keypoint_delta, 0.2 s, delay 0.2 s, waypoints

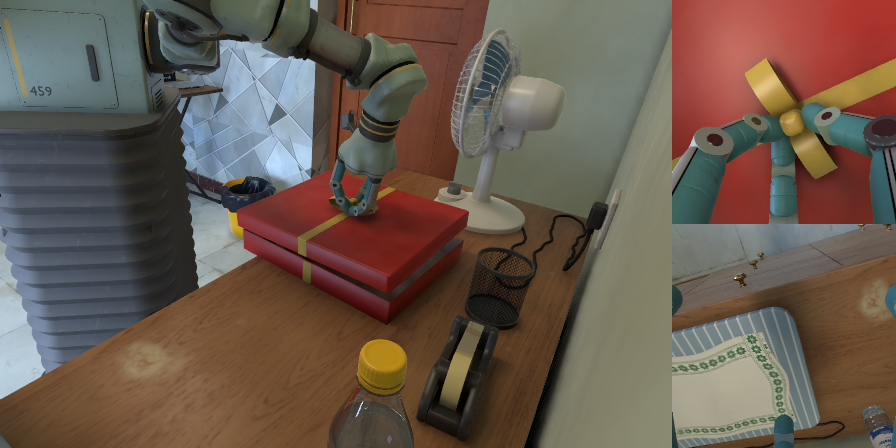R -372 186 324, 0 100 0, 98 0 18, 142, tips 0 -82 147, 71 41 147, -71 41 147. L 48 307 686, -16 95 26, 58 -13 80, 9, tips 0 22 146, 4 -5 145, -8 -5 145. Camera 414, 3 45 89, 100 -6 0

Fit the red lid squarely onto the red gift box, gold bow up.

R500500500499500499499499499 L507516501495502491505499505t500489495i491508493m511507493
